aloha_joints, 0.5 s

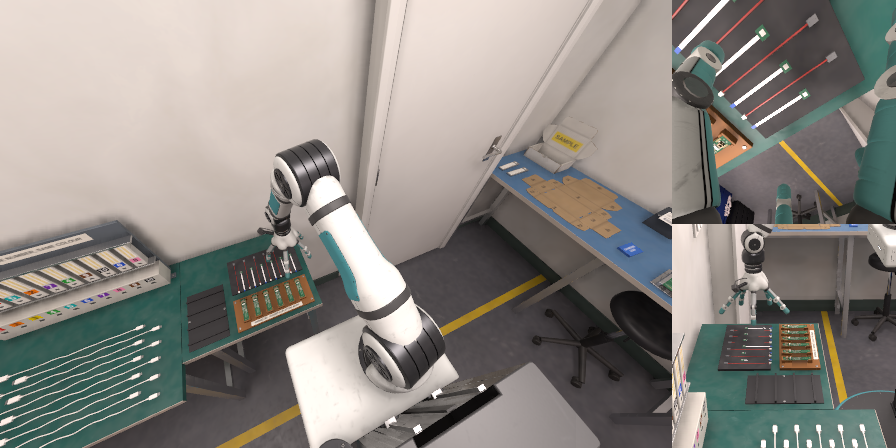R joints -13 49 99 0 31 103, 587 122 881, 0 0 -100, 1 -100 0, 158, tips 0 -90 147, 113 -37 129, 53 72 147, -53 72 147, -113 -37 129. Torso joints 790. Base. Camera 13 157 1731, 58 -25 -77, -40 -92 0
[-0.226, 0.861, 1.729, 0.001, 0.546, 1.789, 1.00, 0.000, -0.090, 0.147, 0.113, -0.037, 0.129, 0.053, 0.072, 0.147, -0.053, 0.072, 0.147, -0.113, -0.037, 0.129, 0.790, 0.000, 0.000, 0.000]

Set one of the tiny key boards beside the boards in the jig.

[-0.212, 0.968, 1.620, 0.002, 0.549, 1.775, 0.91, 0.000, -0.077, 0.147, 0.113, -0.037, 0.129, 0.046, 0.064, 0.147, -0.046, 0.064, 0.147, -0.112, -0.036, 0.129, 0.790, 0.000, 0.000, 0.000]
